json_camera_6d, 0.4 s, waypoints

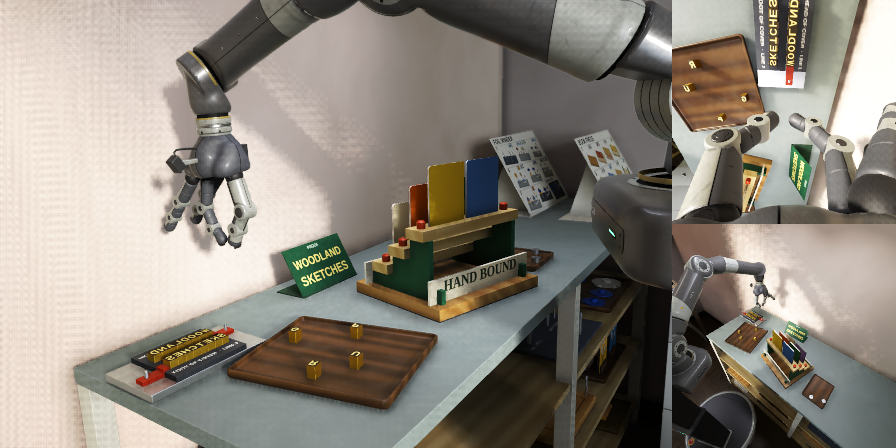R -192 17 1008, 8 97 22, -78 -8 62, 12, tips 0 -19 176, 30 125 157, 0 17 178, -30 125 157. Base. Camera 1297, -5 -98 -21
{"arm": {"position": [-0.192, 0.017, 1.008], "rotation": [-0.624, 0.222, -0.749, -0.778, -0.083, 0.623], "gripper": 0.012, "thumb": [0.000, -0.019, 0.176], "index": [0.030, 0.125, 0.157], "middle": [0.000, 0.017, 0.178], "ring": [-0.030, 0.125, 0.157]}, "base": [0.000, 0.000, 0.000]}

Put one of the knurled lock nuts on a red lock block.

{"arm": {"position": [-0.115, -0.070, 1.101], "rotation": [-0.624, 0.227, -0.748, -0.777, -0.079, 0.625], "gripper": 0.013, "thumb": [0.000, -0.019, 0.176], "index": [0.030, 0.124, 0.157], "middle": [0.000, 0.017, 0.178], "ring": [-0.030, 0.124, 0.157]}, "base": [0.000, 0.000, 0.000]}
